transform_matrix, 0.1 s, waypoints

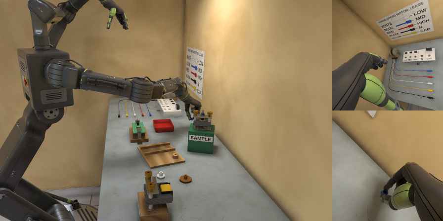R 668 -310 57, 4 0 -100, 97 -22 4, 2, tips 15 35 125, 16 58 126, 7 44 67, -9 41 59, -21 40 54. L 424 57 514, 0 0 -100, -99 -14 0, 96, tips 15 12 123, 21 -106 124, 4 -106 125, -13 -107 122, -28 -104 102. Base. Camera -220 -1282 530, 56 76 -32, 81 -59 2
right matrix: 0.220 0.975 0.038 0.668 0.976 -0.220 0.001 -0.310 0.009 0.037 -0.999 0.057; gripper: 0.002; thumb: 0.015 0.035 0.125; index: 0.016 0.058 0.126; middle: 0.007 0.044 0.067; ring: -0.009 0.041 0.059; little: -0.021 0.040 0.054
left matrix: 0.143 -0.990 -0.002 0.424 -0.990 -0.143 -0.002 0.057 0.001 0.002 -1.000 0.514; gripper: 0.096; thumb: 0.015 0.012 0.123; index: 0.021 -0.106 0.124; middle: 0.004 -0.106 0.125; ring: -0.013 -0.107 0.122; little: -0.028 -0.104 0.102
base: 0.000 0.000 0.000

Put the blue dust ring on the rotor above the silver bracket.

right matrix: 0.218 0.975 0.043 0.585 0.976 -0.218 -0.009 -0.332 0.001 0.044 -0.999 0.084; gripper: 0.000; thumb: 0.016 0.043 0.123; index: 0.018 0.051 0.123; middle: 0.007 0.044 0.065; ring: -0.010 0.042 0.058
left matrix: 0.144 -0.990 -0.004 0.423 -0.990 -0.144 0.004 0.056 -0.004 0.003 -1.000 0.515
